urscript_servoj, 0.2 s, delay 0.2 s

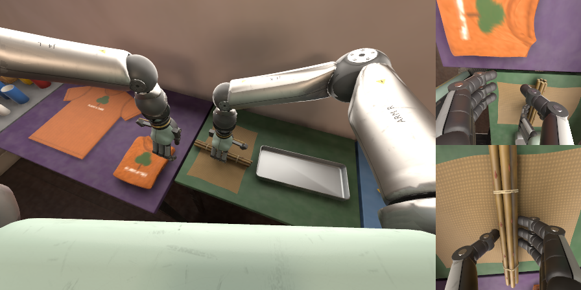R joints 90 10 -113 94 -67 -2 15, 477 -8 29, 1 1 -100, -93 37 0, 29, tips 0 -24 144, 23 23 146, 0 23 146, -23 23 146. L joints 109 38 -119 122 -68 4 -30, 436 181 126, -1 0 -100, 93 -36 -1, 41, tips 0 31 145, 23 -28 147, 0 -28 147, -23 -28 147. Torso joints 749. Base. Camera 125 3 660, 53 1 -85, 3 -100 0
servoj([1.5659, 0.1678, -1.9639, 1.6338, -1.1703, -0.0375, 0.2685]) # right
rq_move(196) # right
set_thumb([0.000, -0.024, 0.144]) # right
set_index([0.023, 0.023, 0.146]) # right
set_middle([0.000, 0.023, 0.146]) # right
set_ring([-0.023, 0.023, 0.146]) # right
servoj([1.9039, 0.6625, -2.0843, 2.1287, -1.1815, 0.0710, -0.5244]) # left
rq_move(172) # left
set_thumb([0.000, 0.031, 0.145]) # left
set_index([0.023, -0.028, 0.147]) # left
set_middle([0.000, -0.028, 0.147]) # left
set_ring([-0.023, -0.028, 0.147]) # left
set_torso([0.749])
set_base([0.000, 0.000, 0.0000])

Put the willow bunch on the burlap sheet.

servoj([1.5604, 0.1667, -1.9668, 1.6301, -1.1677, -0.0404, 0.2662]) # right
rq_move(226) # right
set_thumb([0.000, -0.008, 0.138]) # right
set_index([0.023, 0.013, 0.143]) # right
set_middle([0.000, 0.014, 0.143]) # right
set_ring([-0.023, 0.013, 0.143]) # right
rq_move(171) # left
set_index([0.023, -0.029, 0.147]) # left
set_middle([0.000, -0.029, 0.147]) # left
set_ring([-0.023, -0.029, 0.147]) # left
set_base([0.000, 0.000, -0.0002])
